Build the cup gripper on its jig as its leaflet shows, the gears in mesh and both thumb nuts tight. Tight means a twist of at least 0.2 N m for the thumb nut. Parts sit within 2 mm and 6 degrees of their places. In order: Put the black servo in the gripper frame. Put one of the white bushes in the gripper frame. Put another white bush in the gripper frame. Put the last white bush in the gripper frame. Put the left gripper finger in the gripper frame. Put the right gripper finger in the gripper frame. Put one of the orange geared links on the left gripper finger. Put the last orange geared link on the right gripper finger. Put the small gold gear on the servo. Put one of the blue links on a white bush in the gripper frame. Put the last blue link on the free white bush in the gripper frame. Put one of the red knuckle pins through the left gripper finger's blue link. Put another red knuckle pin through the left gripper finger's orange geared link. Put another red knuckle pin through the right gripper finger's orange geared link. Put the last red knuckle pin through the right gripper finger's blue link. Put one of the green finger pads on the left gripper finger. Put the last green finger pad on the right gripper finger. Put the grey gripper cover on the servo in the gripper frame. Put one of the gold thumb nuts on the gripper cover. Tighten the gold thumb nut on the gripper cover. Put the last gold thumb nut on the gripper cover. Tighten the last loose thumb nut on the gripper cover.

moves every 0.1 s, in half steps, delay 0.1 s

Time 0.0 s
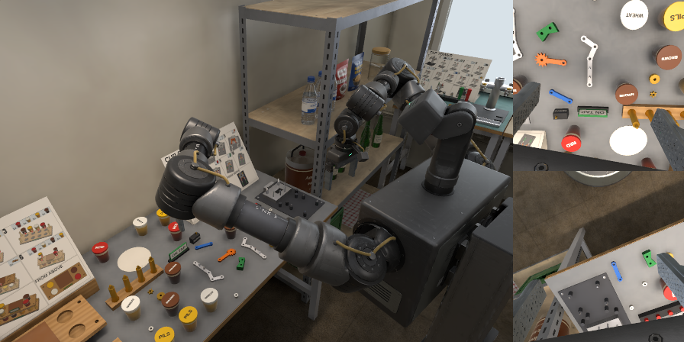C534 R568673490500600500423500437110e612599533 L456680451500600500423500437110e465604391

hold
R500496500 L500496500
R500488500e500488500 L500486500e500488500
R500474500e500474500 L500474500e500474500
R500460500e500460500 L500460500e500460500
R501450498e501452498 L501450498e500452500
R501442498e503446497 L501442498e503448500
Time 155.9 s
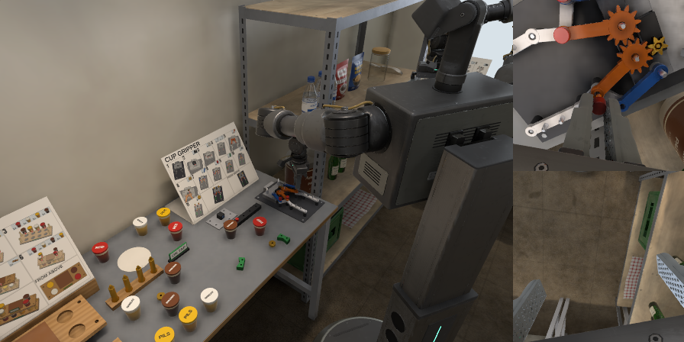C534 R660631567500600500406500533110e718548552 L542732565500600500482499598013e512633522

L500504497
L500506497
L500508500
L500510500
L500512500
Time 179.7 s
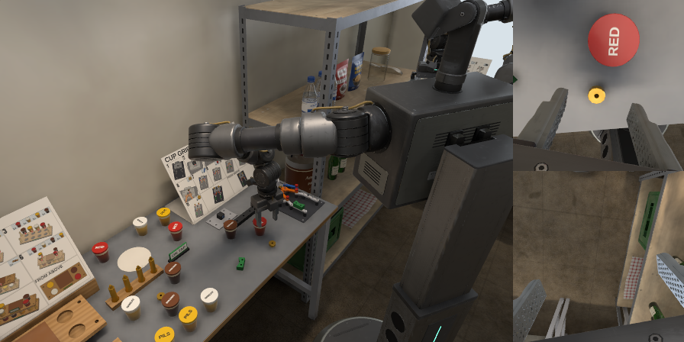C534 R659631567500600500406500533110e718548552 L506722494500600501581500559059e463621463

L418508399500420500500
L426516408500426500500
L438526422500434500500
L455534445500450500500
L475540470500468500500
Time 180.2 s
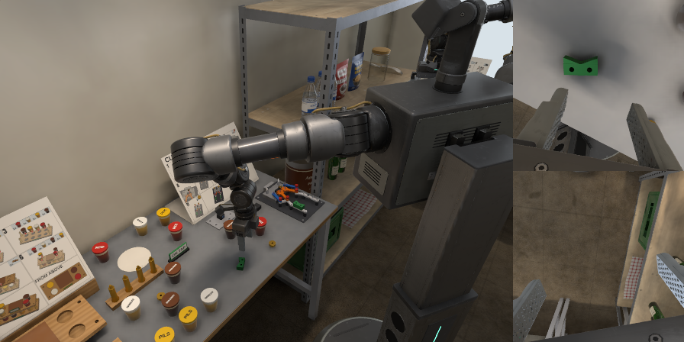C534 R659631566500600500406500533110e718548552 L487725471500600501528499596059e461615432

L489532491500484500500
L500518500
hold
hold
hold
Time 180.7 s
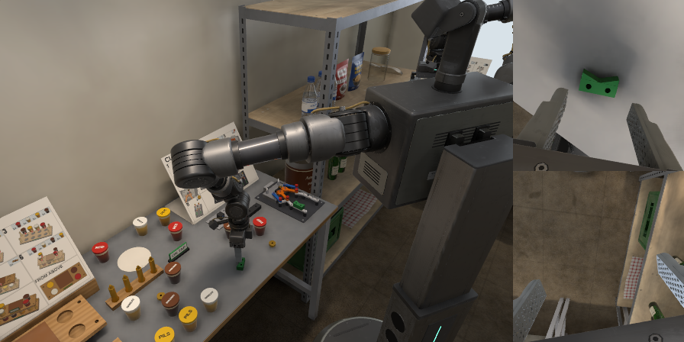C534 R659631567500600500406500533110e718548552 L484731467500600500513500599059e461616430

L499518502e498504517
L499538502e499514528
L499552502e502528534
L500554500
L502546501
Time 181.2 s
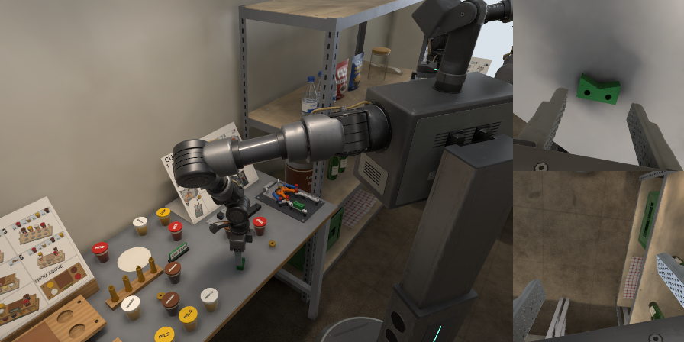C534 R659631567500600500406500533110e718548552 L484737467500600500513500599059e461619434

L503532500
L501518498
L500510500
L500504500
L500502500
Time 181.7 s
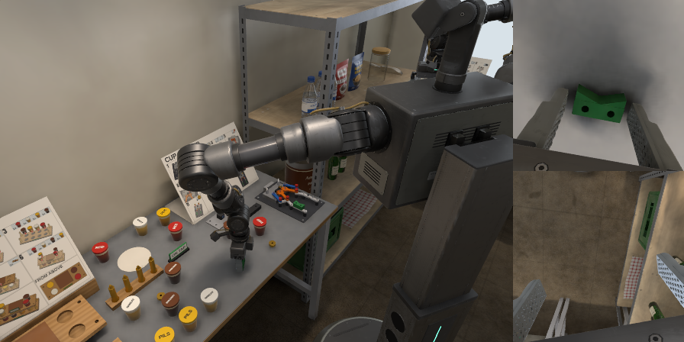C534 R659631566500600500406500533110e718548552 L484745467500600500514500599059e462623438

L500502500
hold
hold
L500500500500500500476
hold
hold
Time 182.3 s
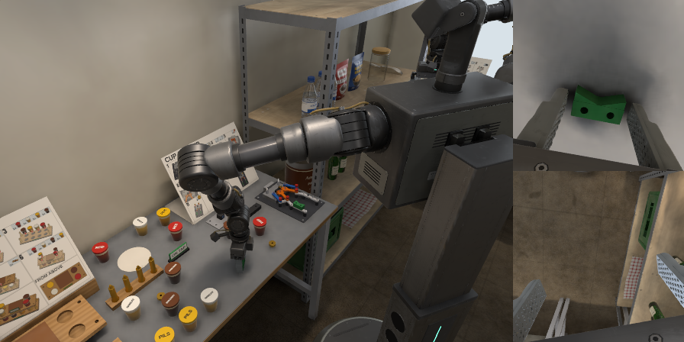C534 R659631567500600500406500533110e718548552 L484745467500600501514499599059e462624438

hold
hold
hold
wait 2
L500474500
L500446500
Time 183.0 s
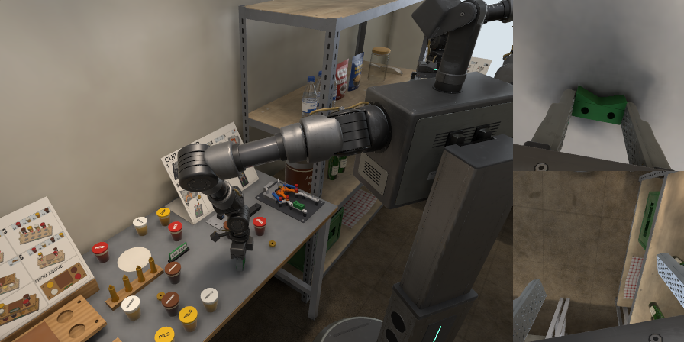C534 R659631567500600500406500533110e718548552 L484745467500600500514500599045e462624438

L503414503500496500500
L511402509499490502500
L529406536499482502500
L551430563498476499500
L568458586498472499500
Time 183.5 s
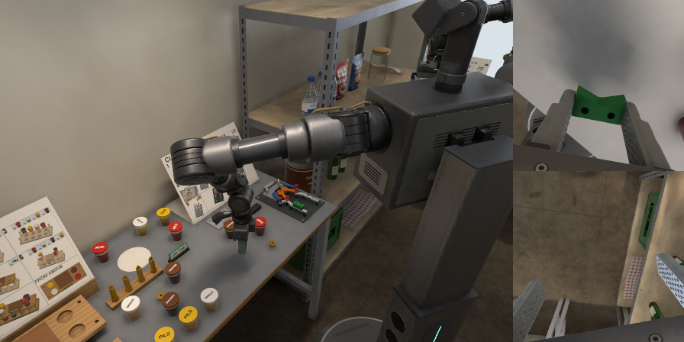C534 R660631566500600500406500533110e718548552 L488725471499600501506499600045e461615431

L576476596498470499500e502522622
L579490598499470502500e512528641
L578496596499470502500e520524643
L578498596500472500500
L577498594500472500500
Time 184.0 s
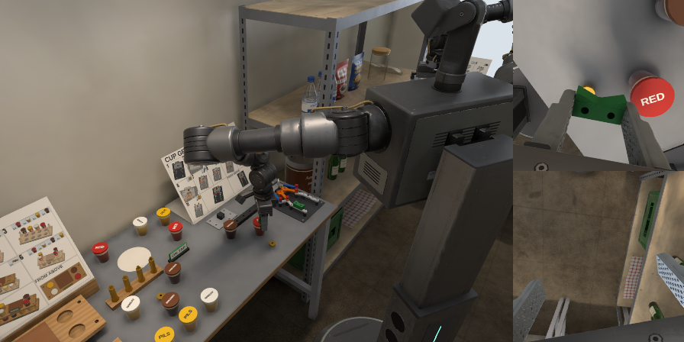C534 R659631567500600500406500533110e718548552 L506721494500600500481500598045e463620459

L578500596500470500500
L578500596500470500500
L577500594500470500500
L577500594500470500500e566508606
L580498597500470500500
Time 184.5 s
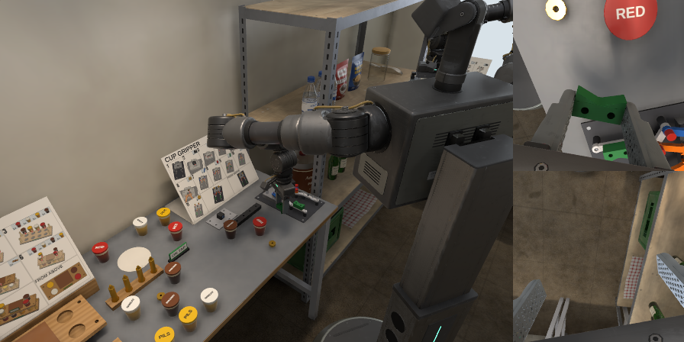C534 R659631567500600500406500533110e718548552 L526721519500600500455500589045e478626494

L578498596500472500500
L578500596500472500500
L577502597501470498500
L577508594502470501500
L574516592502470501500
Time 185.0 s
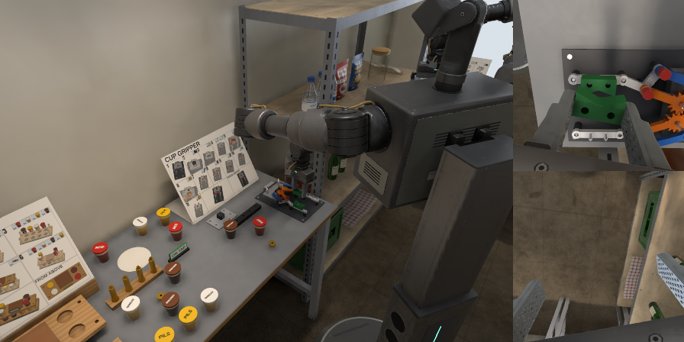C534 R660631567500600500406500533110e718548552 L543721540500600500436500577045e494627511

L566534579502472501500
L551548563501476498500e576530535
L531556538503484500500e552530517
L511550515
L497532500
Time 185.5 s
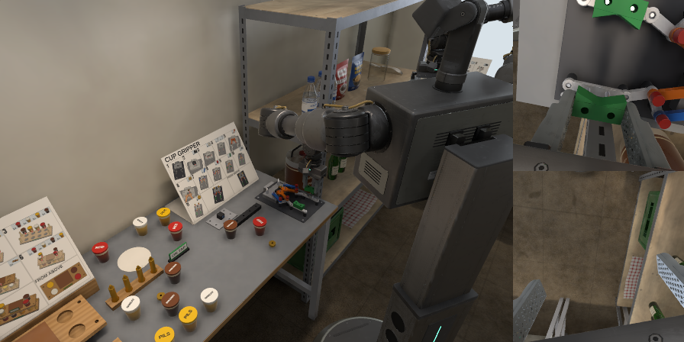C534 R660631567500600500406500533110e718548552 L556732556499600500423500563045e514635522

hold
hold
hold
hold
L502500501
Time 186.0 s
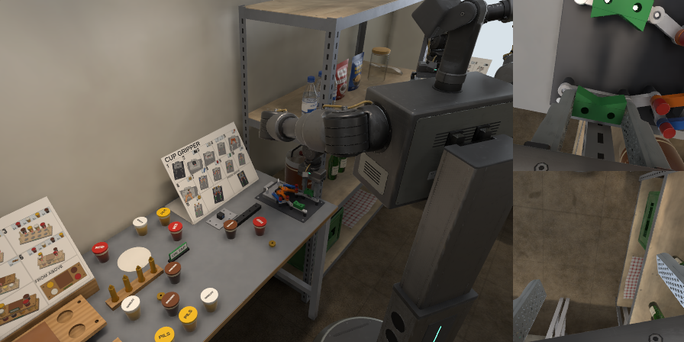C534 R659631567500600500406500533110e718548552 L556733556500600501423499563045e514636522

L503500500
L503502500
L503506500
L502508501
L500510500
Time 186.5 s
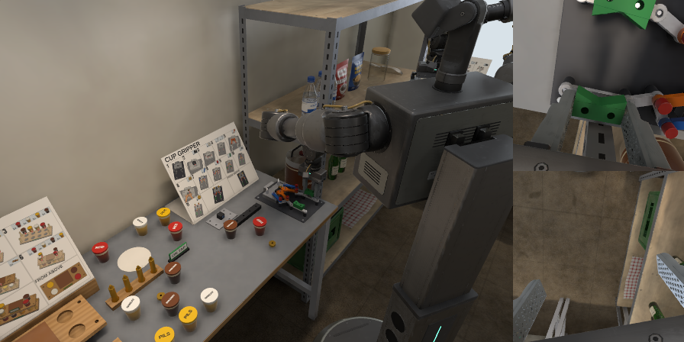C534 R659631567500600500406500533110e718548552 L556734556500600501423499564045e515637522

L500510500
L500512500
L500512500
L501512498
L501508498
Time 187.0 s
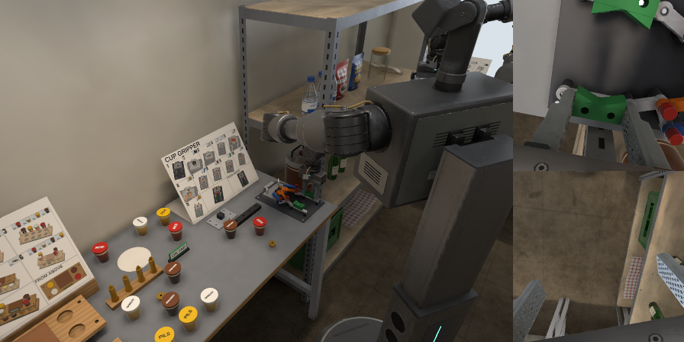C534 R659631567500600500406500533110e718548552 L556737556500600501423499563045e516638521

L500504500
hold
hold
L498500499498500499515
L498500499498500499506
hold
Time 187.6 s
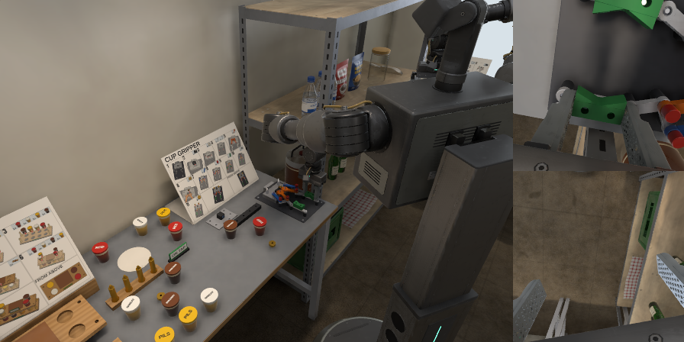C534 R660631567500600500406500533110e718548552 L556738556500600500423500564050e516639521

L500500500
hold
hold
L500486500
L500462500
L499428502502500501487
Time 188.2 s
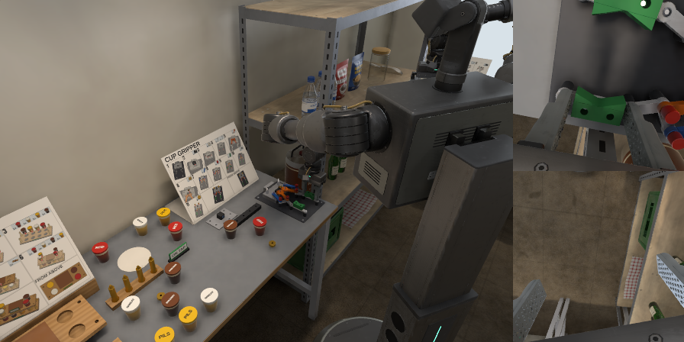C534 R660631567500600500406500533110e718548552 L556737556500600500423500564051e516638521

L502398501e475428516
L500376500e479396524
L500364500e483370525
L500358497e488358519
L500358497e492356512
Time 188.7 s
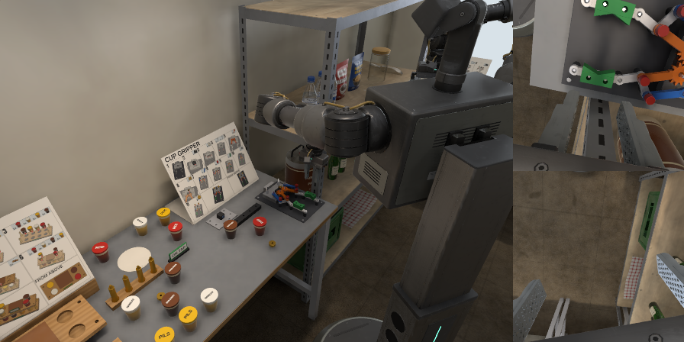C534 R659631567500600500406500533110e718548552 L556709556500600501423499564038e510612526

L500358497e499356502
L498360499e502354491
L496358499497504500500e500368482
L490362496497510500500e497378470
L462380488497524500500e479390455
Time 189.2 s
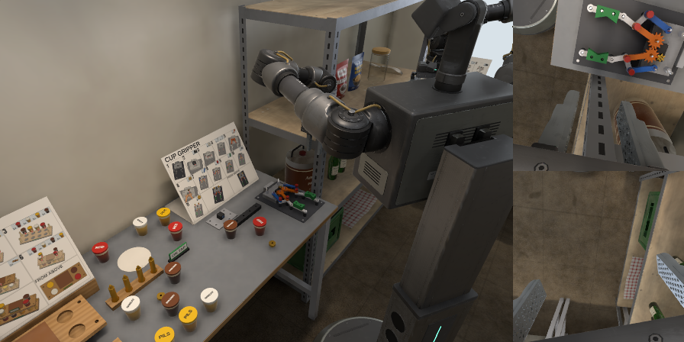C534 R659631567500600500406500533110e718548552 L556679556500600501423499564038e510585525

L421416478498542499500e448418438
L383452469498554499500e422450426
L363478465498560499500e411476419
L359492464500560500500e415488418
L362498463500560500500e421496417
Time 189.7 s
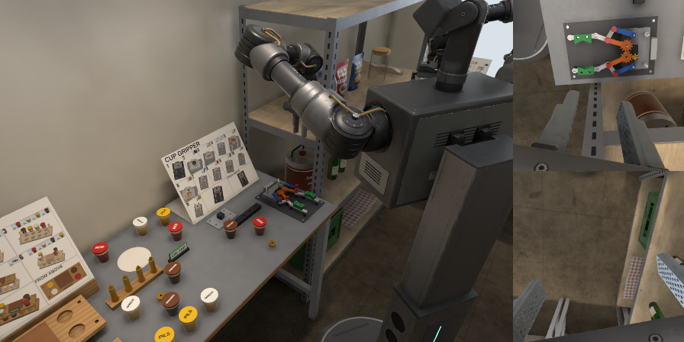C534 R660631567500600500406500533110e718548552 L536660551500600501449500586038e496567510

L367498463499558502500e426508421
L367498463499560502500e434514423
L366500465499560502500e441510422
L366500465500560500500e453504424
L363500465502560501500e459506429
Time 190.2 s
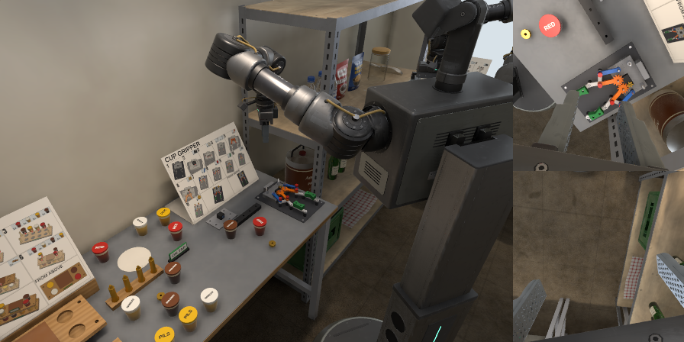C534 R660631567500600500406500533110e718548552 L500659541500600500502500600038e477569486

L364502463502560501500e466506436
L364508463502560501500e470514447
L366518465500560500500e470530455
L389546472500552503500e473550473
L425588482500540503500e475572489
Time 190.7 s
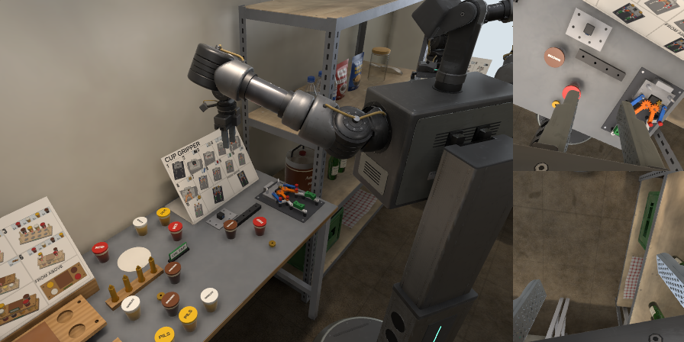C534 R660631566500600500406500533110e718548552 L471661533501600500545499589038e470572475

L464620492500524503500e481588507
L487636499e487592515
L499640502e494594522
L503640503e502590525
L504642501e505588528
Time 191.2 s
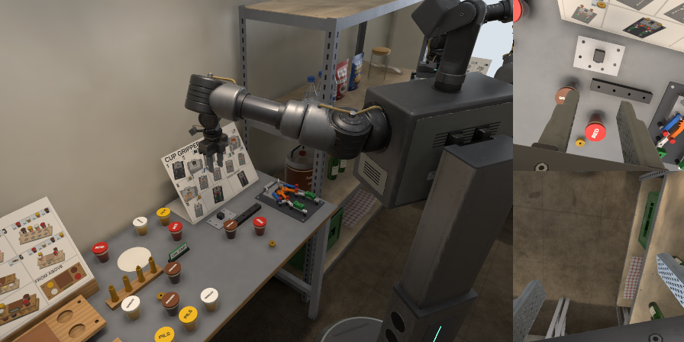C534 R659631567500600500406500533110e718548552 L460691530500600500562500579038e466596477

L504642501
L503634503
L503622503
L505600504
L506574502
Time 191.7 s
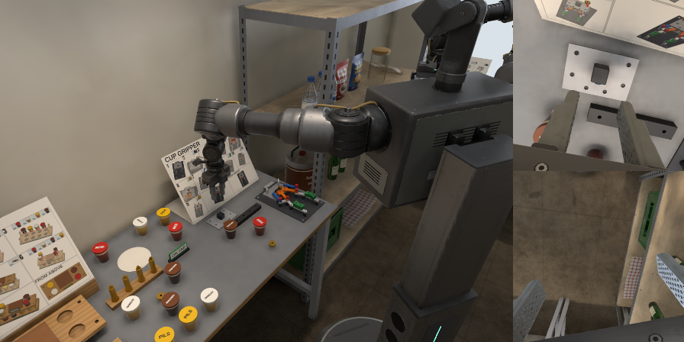C534 R659631567500600500406500533110e718548552 L459721530500600500562500579038e469612483

L506548502
hold
hold
hold
L500500500
